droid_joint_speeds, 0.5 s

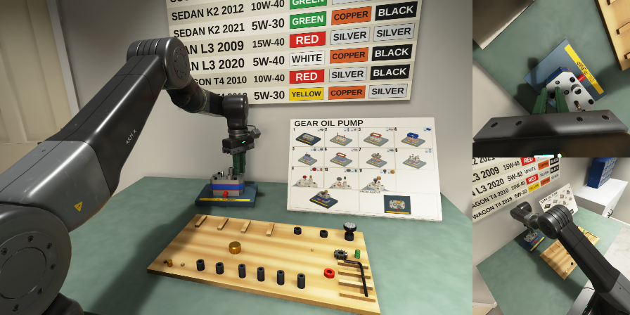R joints 2 70 32 0 78 120, 788 -84 95, 0 1 -100, -85 52 0, 15. Torso joints 529. Base. Camera -94 -308 410, 93 25 -28, 24 -97 -5

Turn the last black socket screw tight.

[0.00, 0.03, -0.06, -0.01, 0.03, -1.54, 0.87, 0.000, 0.000, 0.000, 0.000]
